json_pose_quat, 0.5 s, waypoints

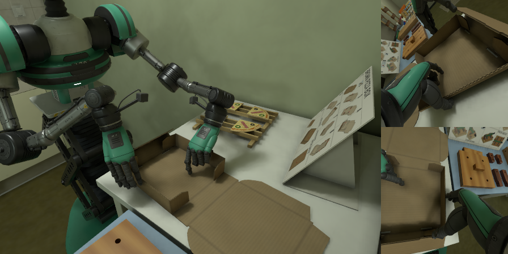R 458 -65 872, -22 31 -92, 82 -45 -35, 96, tips 15 -9 123, 21 106 124, 4 106 125, -13 107 121, -28 104 102. L 558 117 819, 0 8 -100, 0 100 8, 51, tips 12 -4 123, 15 -96 124, 6 -44 74, -10 -40 66, -21 -39 59. Base. Camera 968 -350 1317, -60 62 -50, 74 67 -4
{"right": {"position": [0.458, -0.065, 0.872], "rotation": [0.194, -0.851, -0.488, 0.017], "gripper": 0.096, "thumb": [0.015, -0.009, 0.123], "index": [0.021, 0.106, 0.124], "middle": [0.004, 0.106, 0.125], "ring": [-0.013, 0.107, 0.121], "little": [-0.028, 0.104, 0.102]}, "left": {"position": [0.558, 0.117, 0.819], "rotation": [0.002, -0.002, 0.999, 0.038], "gripper": 0.051, "thumb": [0.012, -0.004, 0.123], "index": [0.015, -0.096, 0.124], "middle": [0.006, -0.044, 0.074], "ring": [-0.010, -0.040, 0.066], "little": [-0.021, -0.039, 0.059]}, "base": [0.000, 0.000, 0.000]}

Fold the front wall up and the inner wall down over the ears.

{"right": {"position": [0.460, -0.065, 0.870], "rotation": [0.195, -0.850, -0.488, 0.018], "thumb": [0.016, -0.007, 0.124], "index": [0.022, 0.104, 0.125], "ring": [-0.013, 0.106, 0.121]}, "left": {"position": [0.556, 0.115, 0.805], "rotation": [-0.004, -0.001, 0.998, 0.057], "thumb": [0.013, -0.007, 0.123], "index": [0.015, -0.101, 0.123], "ring": [-0.010, -0.040, 0.065]}}
